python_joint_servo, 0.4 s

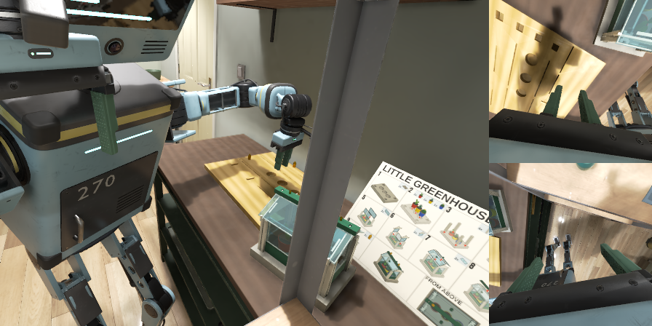R joints 153 46 -84 103 -52 115 -112, 367 -228 466, 0 0 -100, 0 -100 0, 110. L joints 126 80 -96 116 -83 101 22, 382 425 204, -10 3 -99, -25 -97 -1, 32. Torso joints 445. Base. Camera 657 -350 600, -43 79 -44, 86 50 7
right.servo_j([2.665, 0.799, -1.472, 1.799, -0.899, 2.006, -1.961])
right.gripper.move(0.110)
left.servo_j([2.196, 1.389, -1.678, 2.017, -1.442, 1.771, 0.380])
left.gripper.move(0.032)
torso.move(0.445)
base.move(0.000, 0.000, 0.000)

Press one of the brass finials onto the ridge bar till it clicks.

right.servo_j([2.666, 0.798, -1.472, 1.799, -0.899, 2.006, -1.960])
left.servo_j([2.153, 1.696, -1.659, 2.104, -1.532, 1.755, 0.157])
